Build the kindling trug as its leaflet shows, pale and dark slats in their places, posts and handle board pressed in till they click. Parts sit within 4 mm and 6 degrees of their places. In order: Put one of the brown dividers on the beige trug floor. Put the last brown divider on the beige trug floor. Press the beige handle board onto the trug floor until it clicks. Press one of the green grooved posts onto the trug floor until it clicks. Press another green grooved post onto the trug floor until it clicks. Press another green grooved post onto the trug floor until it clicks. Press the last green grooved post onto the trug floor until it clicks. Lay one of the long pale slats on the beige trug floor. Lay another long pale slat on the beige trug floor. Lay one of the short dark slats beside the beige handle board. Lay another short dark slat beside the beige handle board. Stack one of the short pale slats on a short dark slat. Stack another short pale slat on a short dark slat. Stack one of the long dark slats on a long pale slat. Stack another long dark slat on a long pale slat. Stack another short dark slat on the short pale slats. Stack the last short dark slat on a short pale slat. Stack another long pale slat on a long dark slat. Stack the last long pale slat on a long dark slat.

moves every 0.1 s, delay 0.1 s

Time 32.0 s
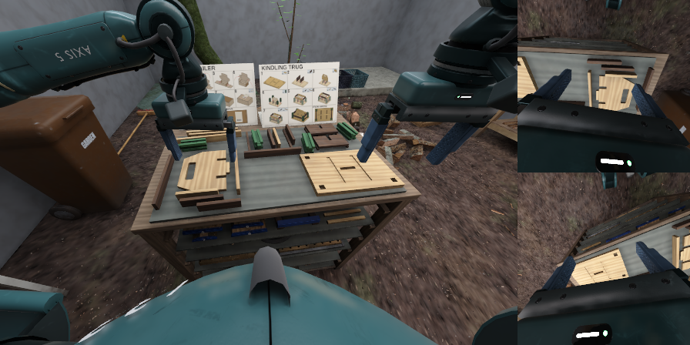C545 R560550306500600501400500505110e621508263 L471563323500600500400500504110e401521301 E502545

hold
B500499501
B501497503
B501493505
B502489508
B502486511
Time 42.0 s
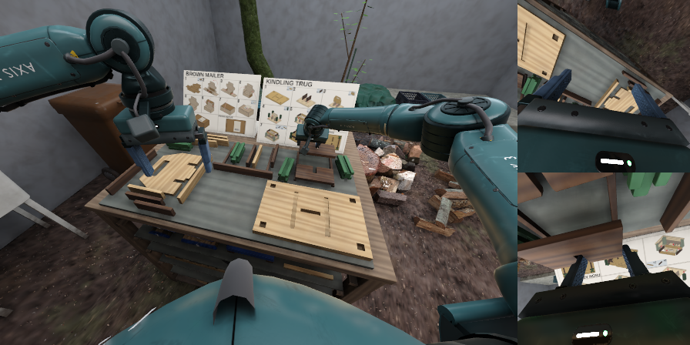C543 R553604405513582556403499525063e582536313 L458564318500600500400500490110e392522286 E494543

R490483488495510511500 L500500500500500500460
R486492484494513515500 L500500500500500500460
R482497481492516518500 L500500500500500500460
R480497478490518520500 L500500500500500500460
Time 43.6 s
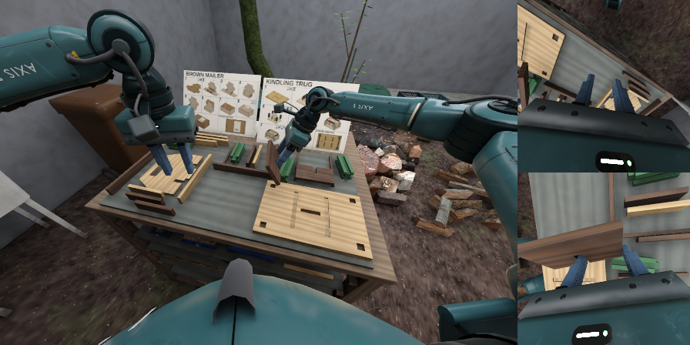C543 R515591364451587498515510598063e592536309 L458564318500600500400500490034e392522286 E494543

R477493476472525510500e505505497
R478493477472524510500e505507498
R479493479471523509500e503508498 Le499498499
R480493482470522508500e503508499
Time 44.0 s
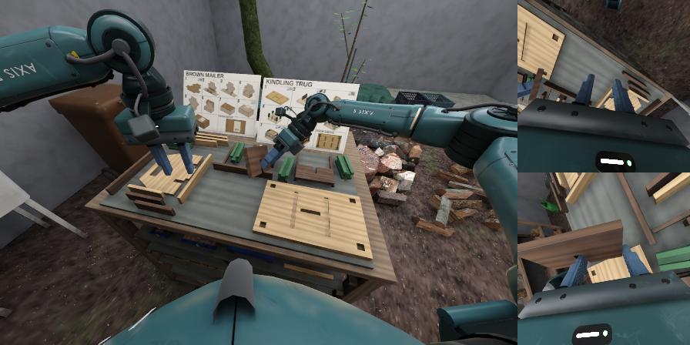C543 R504588352432572484545557569063e594540308 L458564318500600500400500490034e392522286 E494543

R481494483469521507500e501509500
R483493485468520507500e502508499 L501500501501500499500
R484494485467519506500 L507502507504499493500
R485494487467518505500 L514505516507498486500
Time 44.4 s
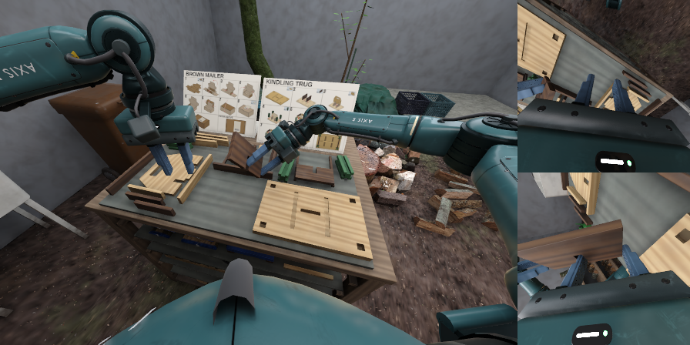C543 R497585346420556478551582525063e594542307 L458564318501600500400501490034e392522286 E494543

R485493490467518505500 L519507522509498481500
R487493492466517505500 L521507524511498479500
R489494493466515505500 L522506524512498479500
R490494495466514504500 L521505524511497479500
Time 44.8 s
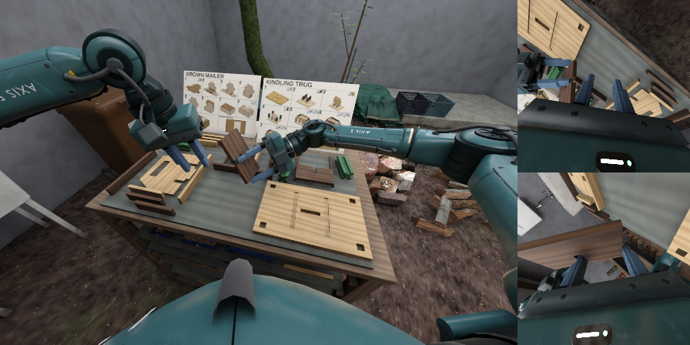C543 R490582341410537476543584467063e595547306 L466567327526596513404527489034e388529284 E494543

R491494497465513504500 L519504522510498480500
R492495498465513504500 L516504518509498483500
R493495500467511504500 L510502510506499490500
R494495501469509504500 L503500503
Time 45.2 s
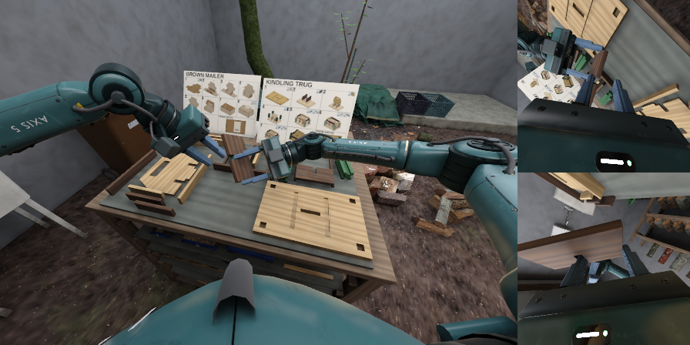C543 R486580339404518480527556421063e596551305 L474569336551581528417555492034e385538282 E494543

R495496502472508504500
R497497501475507504500e501505499 L500500500
R498497502477506503500
R498498502481505503500
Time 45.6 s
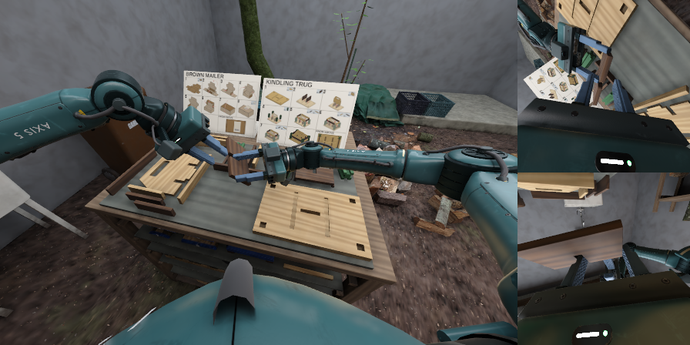C543 R484578340401505487513517402063e597554304 L475569337553579530418557493034e384539281 E494543

R499499501489503502500
hold
R500500500
hold
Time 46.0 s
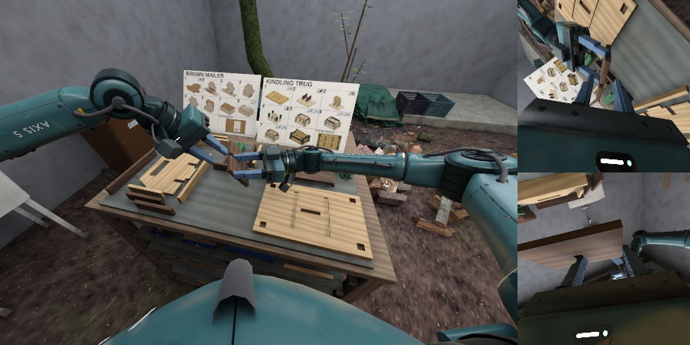C543 R484577341400500491509499400063e597555304 L475569337553579530418557493034e384538281 E494543

R500500500500500500500 L500501500
L504508501499499499500
L507515503498498498500
L509517505
L510517506
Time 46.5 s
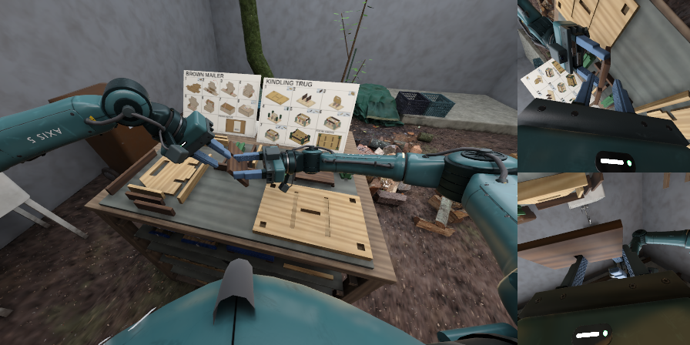C543 R484577341400500491509499400063e597555304 L477573338554579529419558491034e385540282 E494543

L511516506
L511515505
L509513505
L508511504
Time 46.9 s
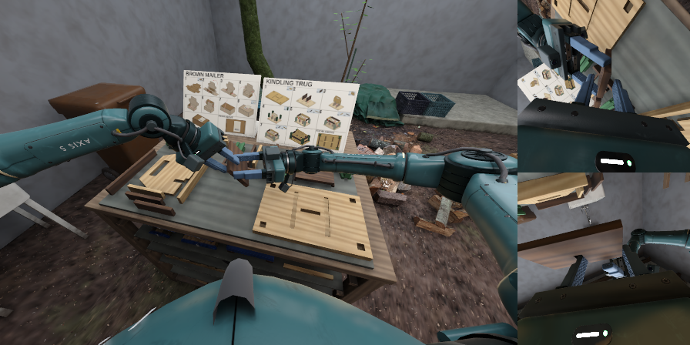C543 R484577341400500491509499400063e597555304 L482580340554579529419558491034e388543286 E494543

L504506502
L501502501
hold
L500500500
L500500500500500500466
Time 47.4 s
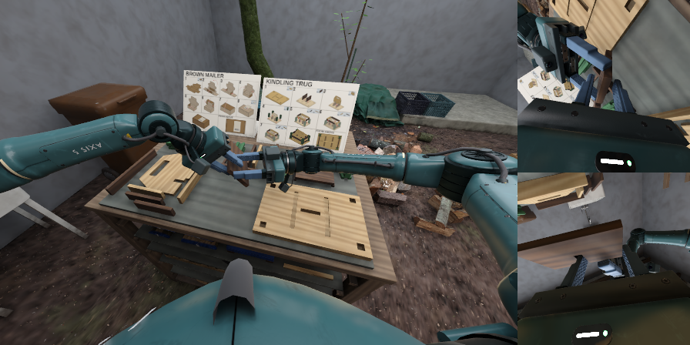C543 R484577341400500491509499400063e597555304 L483582341554579529419558491034e390545287 E494543

hold
hold
hold
hold
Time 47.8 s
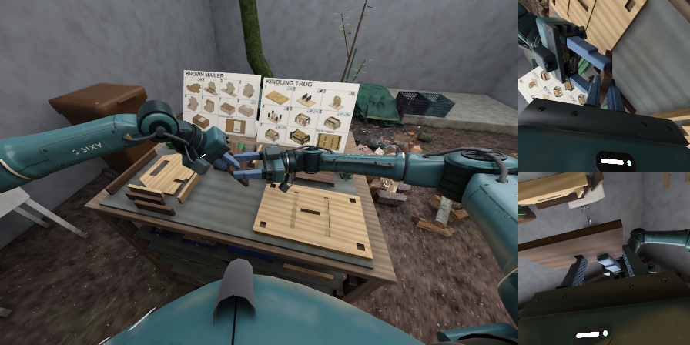C543 R484577341400500491509499400063e597555304 L484582341554579529419558491012e390545287 E494543

hold
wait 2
R500500500500500500510
R500500500500500500504
hold
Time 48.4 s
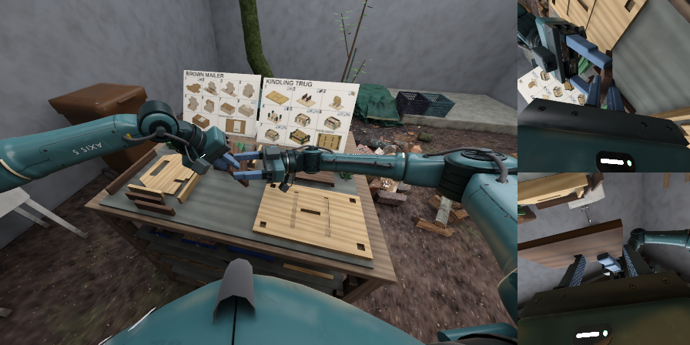C543 R484577341400500491509499400073e597555304 L483582341554579529419558491011e390545287 E494543

hold
R507500501
R521500502
R531500503
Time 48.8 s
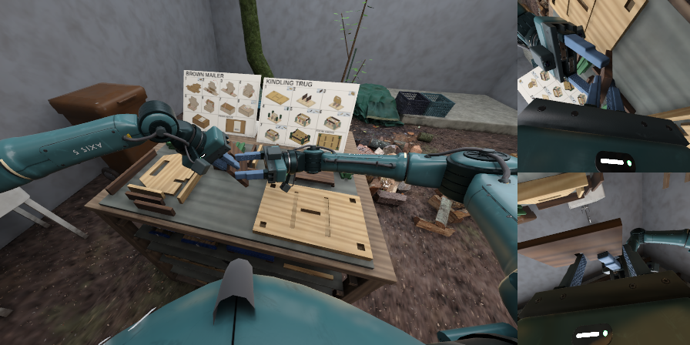C543 R486577341400500491509499400067e598555304 L483582341554579529419558491011e390545287 E494543

R534500503
R527500502 L500499500
R513499501
hold
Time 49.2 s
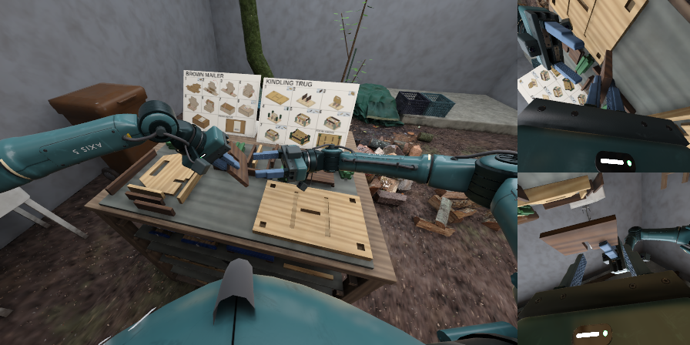C543 R499577342400500492508499400067e605553299 L483582341554579529419558491011e390545287 E494543

hold
hold
R510505504505495495500
R520510509510491489500 L500500500
R526513512513488485500
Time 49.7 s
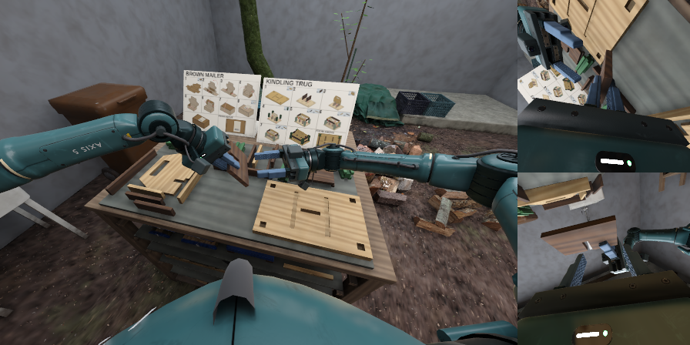C543 R500578343401503489511502401067e605552299 L483582341554579529419558491011e390545287 E494543

R529514513515486483500 L502501499500500501500
R533515515516485481500 L512506495501502506500e512491511
R536516516517485480500e486479510 L525511490502505512500e525487521
R538517517518484480500e485480510 L533514486502507517500e537489527
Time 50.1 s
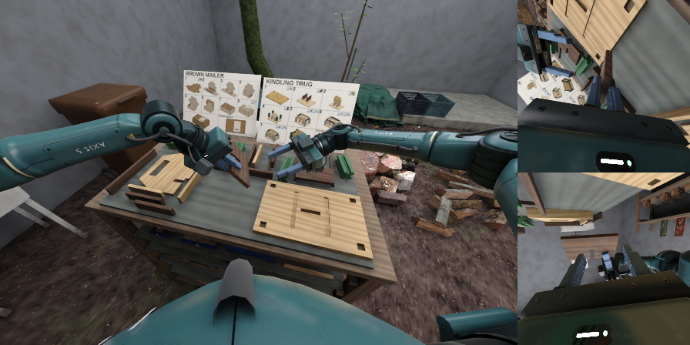C543 R515584349411536472536519409067e600541304 L487583340549582529416553493011e396541292 E494543

R538516517518483480500e484483510 L536516484503508519500e545489528
R538517518517484480500e484486509 L537517484503508519500e552488527
R538516519518484480500 L538516484503508519500
R539516519518483480500 L537516484503508519500
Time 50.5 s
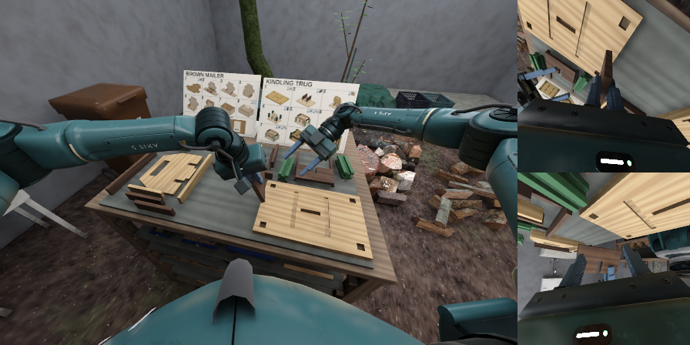C543 R530591356431565467560526424067e595536307 L501590334531591528405531504011e412538301 E494543

R539515520518483480500 L537516484503508519500
R539514521518484480500 L536515485503508519500
R539513521518484480500 L535514486502507518500
R537513520517485481500 L531512487502506516500
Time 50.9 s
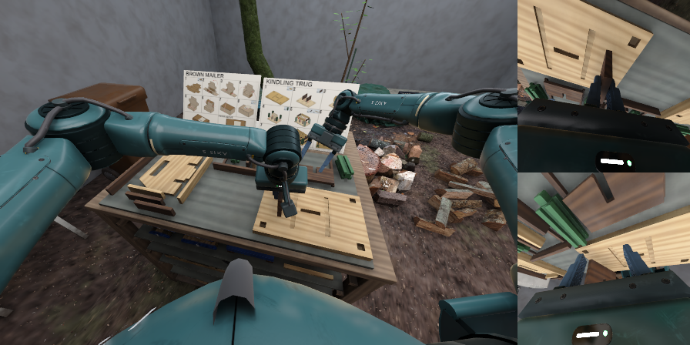C543 R547598364462589475583521449067e590532309 L517597327506595529401502517011e440534307 E494543

R533511519516486482500e503495497 L525509489502506513500
R530509517514487484500 L514505494
R525507515512489487500 L505501498501501502500
R514504509507494492500e504501498 L500500500
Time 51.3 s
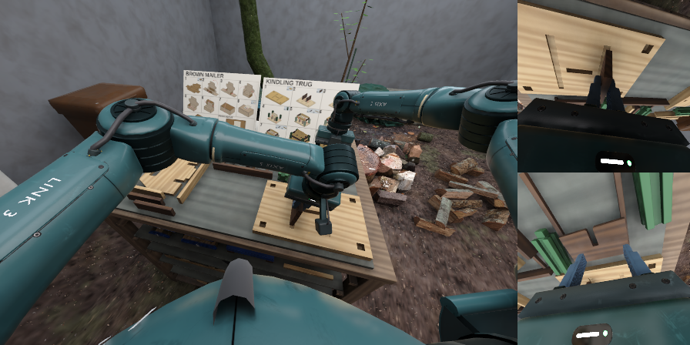C543 R562603373492599493596506471067e590529308 L528601323491594532404483524011e460534305 E494543

hold
hold
hold
R500507500501501501500 L500503500499500499500
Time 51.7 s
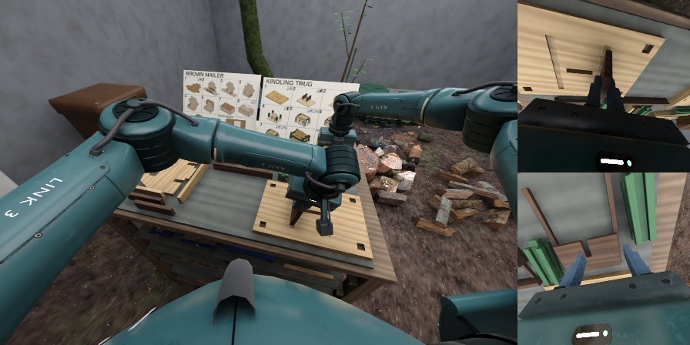C543 R566604375499600499597500477067e591529308 L528601323490594532405482524011e460534305 E494543

R500515499502502501500 L501507500
R500521499 L501507501499501500500
R500522500 L500504500
R499521500 L499502498500500500500
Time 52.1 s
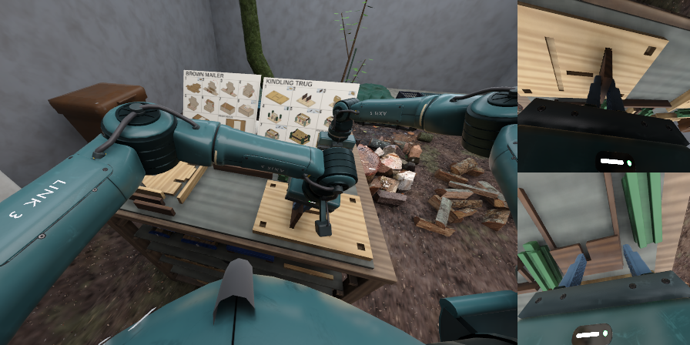C543 R566609375498600501597502475067e592532308 L528603323491595531405483525011e460535305 E494543

R499518500
R500510500 L500501498498499501500
R500503500 L501502499
L502501500498500499500
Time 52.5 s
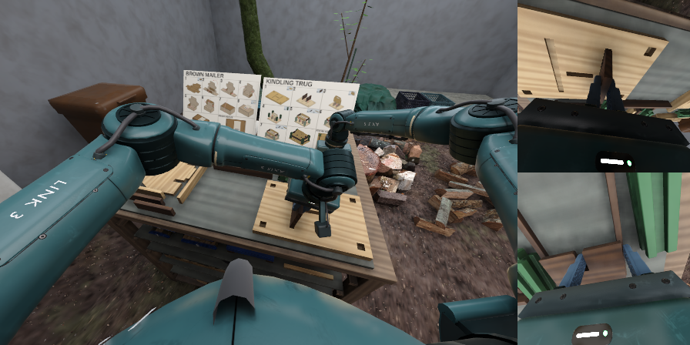C543 R566617375498600500597502475067e591536309 L528604322490595530405483524011e460536305 E494543

L502501500499500497500
L499501501498500493500
L497502501498500490500
L496502502498500489500
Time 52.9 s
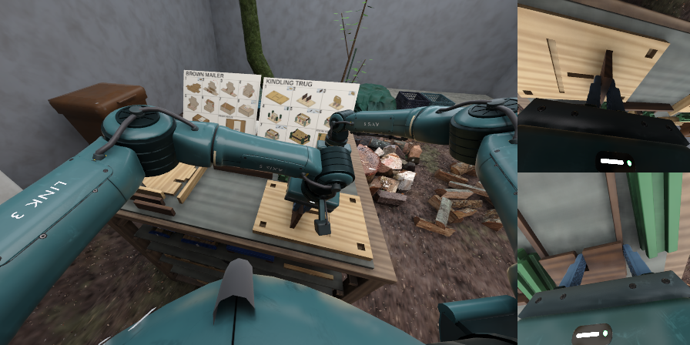C543 R565617375498600501597502475067e591536309 L528604323496596527404490525011e455537306 E494543

L496502502498500491500
L498501501498500495500
hold
L500501500
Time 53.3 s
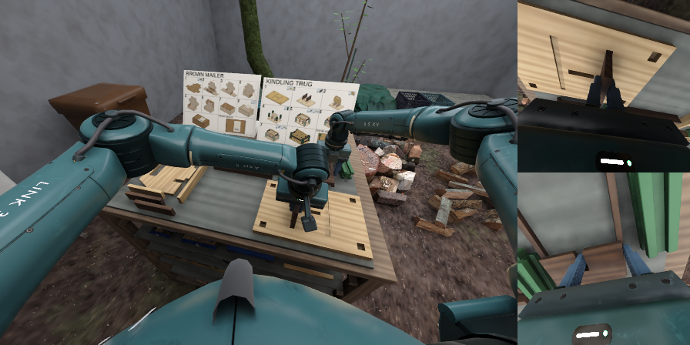C543 R565617375498600501597502475067e591536309 L527605323507597525403501525011e449539307 E494543

hold
R500500500500500500460 L500501500500500500510
R500500500500500500460 L500501500500500500508
R500500500500500500460
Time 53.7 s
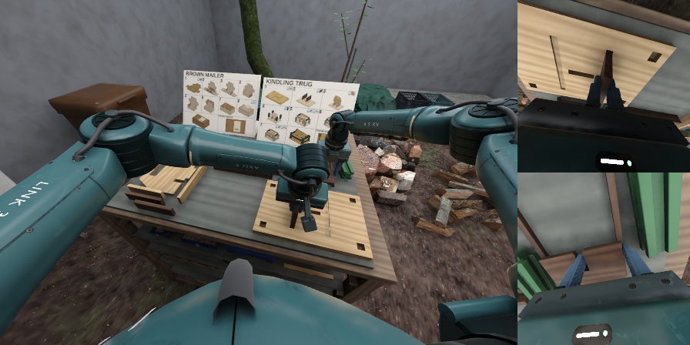C543 R565617375498600501597502475064e591536309 L526605323507597525403500525014e449539307 E494543

R500500500500500500490
R500499500500500500490
R500491500500500500490
R500481500
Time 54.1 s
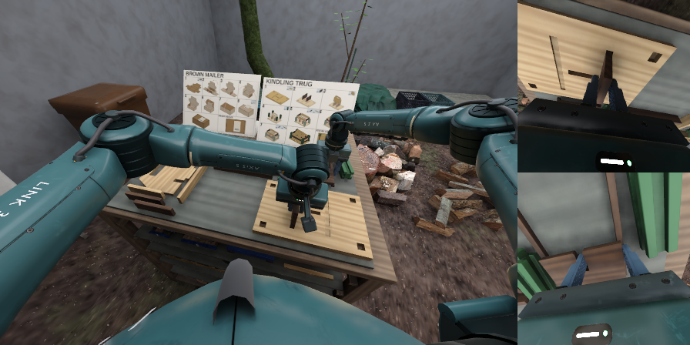C543 R565615374499600501597502475064e591535308 L526605323507597525403500525019e449539307 E494543

R500474500
R500473500
R500483500
hold
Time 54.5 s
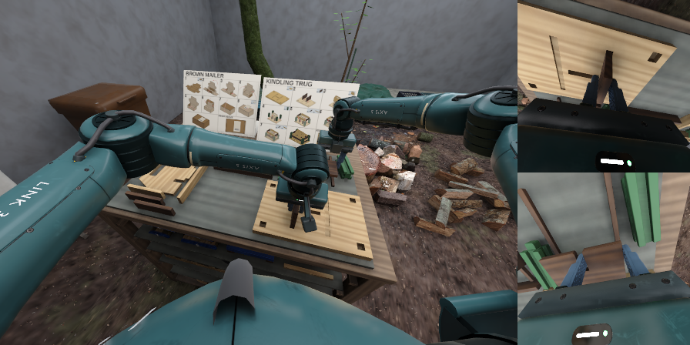C543 R566606375499600501597502475064e593531307 L526605323507597525403500525019e449539307 E494543

hold
R500488501502498501500 L500485500500500500516
R499477501505496503500 L499471500500499500500
R498476499509492506500 L495468502500493498500
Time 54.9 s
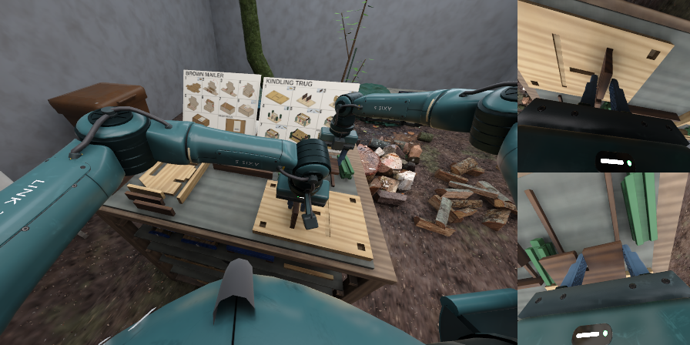C543 R565602375497600503597503477064e594529306 L526601323507597525403500525027e449537307 E494543

R497483496512488508500 L489473505500487496500
R495489491514485510500 L478482510500481494500
R493493485516483511500e537501469 L467493515500477493500
R492496480518481513500e539507464 L458499519500473492500
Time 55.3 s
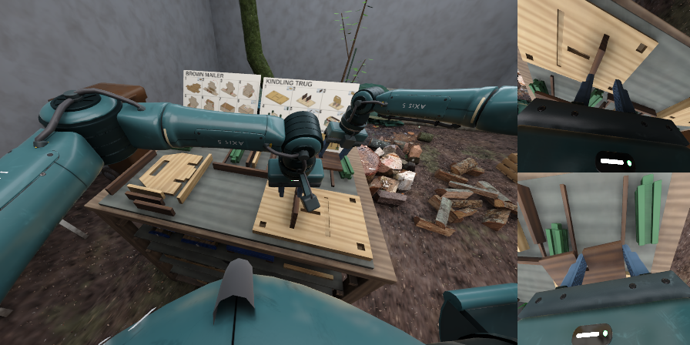C543 R563595371481595523598520502064e609526294 L517591328508596527400509498035e439532307 E494543

R491498477519480514500 L454503521500471491500
R491499476521480514500 L452506522500470490500
R490499475521479514500 L451507523500469490500
R490500474520478514500 L451507523500469490500
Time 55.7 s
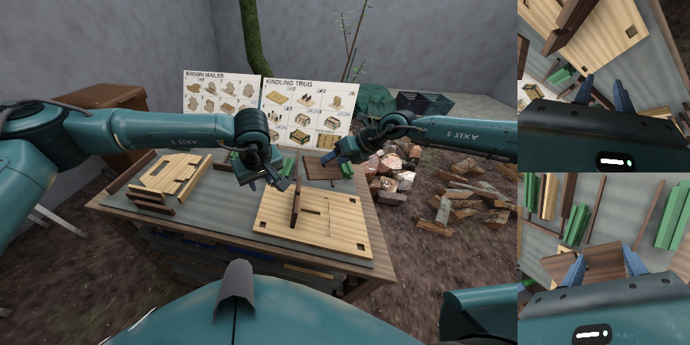C543 R560594362457581540589531534064e621532281 L499593336509595530411521460035e424534305 E494543

R490500474520479514500 L452507522500470489500
R492500476519481513500 L455506520500472490500
R493500478518482512500e509519476 L459505519500475490500e483505493
R494501478517483511500e505517481 L460506519500475490500e473508485
